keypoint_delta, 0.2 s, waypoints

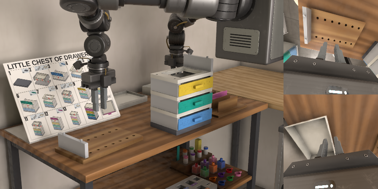R 164 509 2015, 0 100 0, 75 0 -67, 21. L -142 433 1363, 0 100 0, 69 0 72, 24. Camera 1361, 0 28 96, 100 0 0

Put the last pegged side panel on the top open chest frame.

R500500500 L417551433499500500500499499
